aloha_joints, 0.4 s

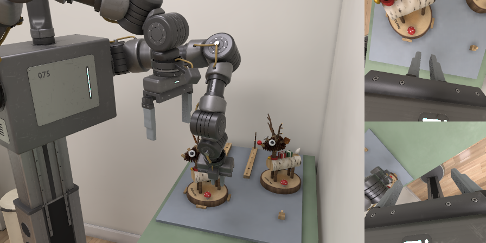R joints 142 -10 -137 83 -35 57 -170, 528 4 1353, 0 0 -100, 0 -100 0, 110. L joints 100 18 -137 102 -70 6 99, 459 315 1021, -15 40 -91, 94 35 -1, 20. Torso joints 920. Base. Camera 1010 -535 1662, -59 71 -38, 78 63 -2
[1.739, 0.312, -2.398, 1.780, -1.215, 0.098, 1.735, 0.18, 2.478, -0.181, -2.388, 1.449, -0.617, 0.989, -2.964, 1.00, 0.920, 0.000, 0.000, 0.000]

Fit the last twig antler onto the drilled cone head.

[1.580, 0.485, -2.356, 1.534, -1.224, -0.032, 1.421, 0.18, 2.478, -0.183, -2.389, 1.451, -0.614, 0.987, -2.960, 1.00, 0.922, 0.000, 0.000, 0.000]
